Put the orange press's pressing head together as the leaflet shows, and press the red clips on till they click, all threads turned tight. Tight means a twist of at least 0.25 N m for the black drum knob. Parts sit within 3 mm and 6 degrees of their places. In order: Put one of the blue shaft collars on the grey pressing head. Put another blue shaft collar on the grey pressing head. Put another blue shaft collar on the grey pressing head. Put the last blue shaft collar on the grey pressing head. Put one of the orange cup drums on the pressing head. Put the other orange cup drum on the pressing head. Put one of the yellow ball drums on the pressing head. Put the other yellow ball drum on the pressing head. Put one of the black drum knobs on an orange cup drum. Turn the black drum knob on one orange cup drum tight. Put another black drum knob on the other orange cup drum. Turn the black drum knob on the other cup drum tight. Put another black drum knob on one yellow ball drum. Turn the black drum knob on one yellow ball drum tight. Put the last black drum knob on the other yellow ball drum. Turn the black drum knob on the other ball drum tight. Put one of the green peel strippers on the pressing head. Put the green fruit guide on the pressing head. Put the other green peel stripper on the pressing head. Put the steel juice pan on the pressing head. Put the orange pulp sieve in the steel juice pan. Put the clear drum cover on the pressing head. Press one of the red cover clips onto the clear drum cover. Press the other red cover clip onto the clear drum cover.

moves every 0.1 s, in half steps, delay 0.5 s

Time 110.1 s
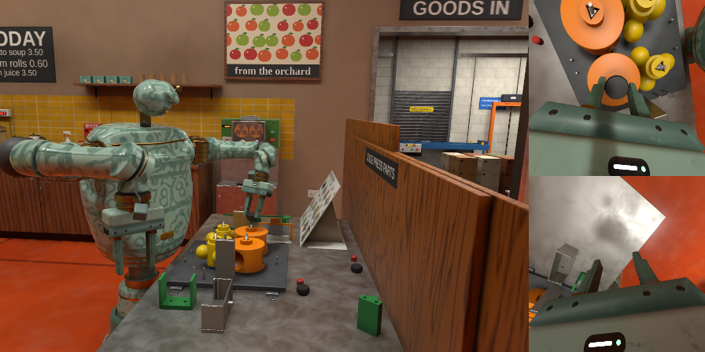C510 R436581438500600500424500435054e367527460 L490595588480594472418500558039e500543676

L499514502
L499512502
L499508502501500498500
hold
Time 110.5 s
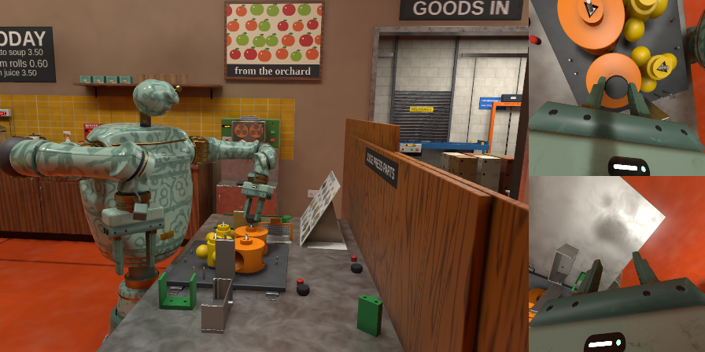C510 R436581438500600500424500435054e367527460 L490598588480594472418500558039e500544676

hold
L500502503500500500514
hold
hold
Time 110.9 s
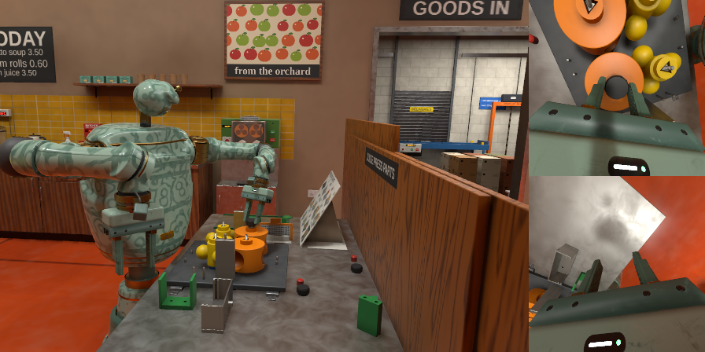C510 R436581438500600500424500435054e367527460 L490600588480594472418500558039e500545676

hold
L498498499501498498500
L500498500505488496500
L502500501509478494500
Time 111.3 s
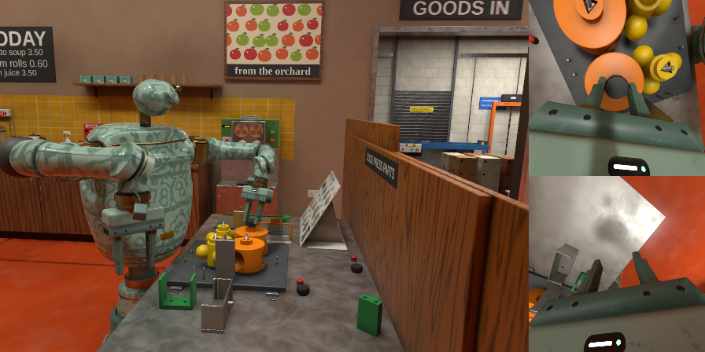C510 R436581438500600500424500435054e367527460 L490600588480594472418500558053e500545676

L502502501516466492500
L502502501520456490500
L502500501524450490500
L499500502525450493500
